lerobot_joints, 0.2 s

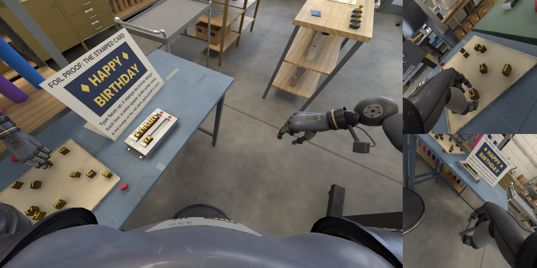R joints 4 78 -14 117 104 -58 -50, 400 -301 122, 2 5 -100, 34 94 5, 21, tips 15 22 125, 15 72 126, 7 43 74, -10 40 66, -21 39 59. L joints 66 71 -99 41 120 -103 -167, 320 627 30, -3 -5 -100, 65 75 -6, 21, tips 15 -21 125, 15 -72 126, 7 -43 74, -10 -40 66, -21 -39 59. Torso joints 754. Base. Camera 119 2 600, 52 2 -85, 3 -100 0
{"right_j1.pos": 3.9, "right_j2.pos": 77.9, "right_j3.pos": -13.5, "right_j4.pos": 116.8, "right_j5.pos": 104.4, "right_j6.pos": -58.4, "right_j7.pos": -50.0, "right_grip.pos": 22, "right_thumb_x.pos": 15.3, "right_thumb_y.pos": 21.9, "right_thumb_z.pos": 124.6, "right_index_x.pos": 14.9, "right_index_y.pos": 72.3, "right_index_z.pos": 125.5, "right_middle_x.pos": 6.6, "right_middle_y.pos": 43.4, "right_middle_z.pos": 73.7, "right_ring_x.pos": -9.7, "right_ring_y.pos": 40.1, "right_ring_z.pos": 66.3, "right_little_x.pos": -21.3, "right_little_y.pos": 39.4, "right_little_z.pos": 59.1, "left_j1.pos": 65.9, "left_j2.pos": 71.2, "left_j3.pos": -98.8, "left_j4.pos": 41.1, "left_j5.pos": 120.1, "left_j6.pos": -102.6, "left_j7.pos": -166.5, "left_grip.pos": 22, "left_thumb_x.pos": 15.1, "left_thumb_y.pos": -21.3, "left_thumb_z.pos": 124.8, "left_index_x.pos": 15.1, "left_index_y.pos": -72.1, "left_index_z.pos": 125.5, "left_middle_x.pos": 6.5, "left_middle_y.pos": -43.4, "left_middle_z.pos": 74.1, "left_ring_x.pos": -9.9, "left_ring_y.pos": -40.0, "left_ring_z.pos": 65.8, "left_little_x.pos": -21.2, "left_little_y.pos": -39.4, "left_little_z.pos": 59.2, "t1.pos": 754.1, "forward.pos": 0.0, "left.pos": 0.0, "turn_left.pos": 0.0}

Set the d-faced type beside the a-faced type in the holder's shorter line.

{"right_j1.pos": 3.8, "right_j2.pos": 78.0, "right_j3.pos": -13.5, "right_j4.pos": 116.9, "right_j5.pos": 104.5, "right_j6.pos": -58.3, "right_j7.pos": -50.0, "right_grip.pos": 22, "right_thumb_x.pos": 15.3, "right_thumb_y.pos": 22.1, "right_thumb_z.pos": 124.6, "right_index_x.pos": 14.8, "right_index_y.pos": 72.0, "right_index_z.pos": 125.5, "right_middle_x.pos": 6.5, "right_middle_y.pos": 43.5, "right_middle_z.pos": 73.9, "right_ring_x.pos": -9.8, "right_ring_y.pos": 40.1, "right_ring_z.pos": 66.4, "right_little_x.pos": -21.3, "right_little_y.pos": 39.7, "right_little_z.pos": 59.1, "left_j1.pos": 65.5, "left_j2.pos": 70.9, "left_j3.pos": -98.8, "left_j4.pos": 40.7, "left_j5.pos": 120.2, "left_j6.pos": -102.3, "left_j7.pos": -166.7, "left_grip.pos": 22, "left_thumb_x.pos": 15.0, "left_thumb_y.pos": -20.6, "left_thumb_z.pos": 124.8, "left_index_x.pos": 15.0, "left_index_y.pos": -72.1, "left_index_z.pos": 125.5, "left_middle_x.pos": 6.5, "left_middle_y.pos": -43.5, "left_middle_z.pos": 74.3, "left_ring_x.pos": -10.0, "left_ring_y.pos": -40.0, "left_ring_z.pos": 65.8, "left_little_x.pos": -21.8, "left_little_y.pos": -39.5, "left_little_z.pos": 58.8, "t1.pos": 754.2, "forward.pos": 0.0, "left.pos": 0.0, "turn_left.pos": 0.0}
